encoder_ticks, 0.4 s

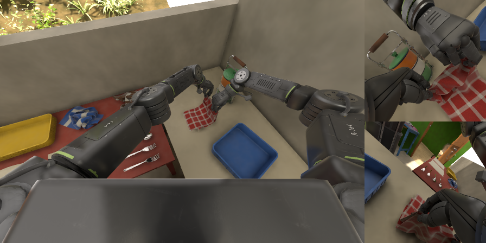R joints 73 42 -95 71 123 -68 -94, 512 -190 923, 0 1 -100, -35 94 1, 0, tips 15 33 105, 21 46 106, 8 47 106, -8 36 47, -18 35 42. L joints 70 -18 -78 14 95 -47 -49, 615 -142 926, 1 -1 -100, -37 93 -1, 0, tips 16 -37 105, 22 -48 106, 6 -45 105, -9 -36 47, -18 -35 43. Torso joints 819. Base. Head 0 60. Camera 122 -2 1472, 50 0 -87, 0 -100 0
2876,2525,966,2859,3446,1278,976,0,15,33,105,21,46,106,8,47,106,-8,36,47,-18,35,42,2840,1841,1165,2212,3130,1515,1492,0,16,-37,105,22,-48,106,6,-45,105,-9,-36,47,-18,-35,43,819,0,0,2048,2048,2730

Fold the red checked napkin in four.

2866,2518,965,2864,3441,1296,986,0,15,58,94,17,33,100,5,35,100,-8,36,47,-18,35,42,2823,1899,1140,2318,3104,1529,1554,0,15,-60,94,17,-35,101,4,-34,99,-9,-36,46,-18,-35,43,819,0,0,2048,2049,2730
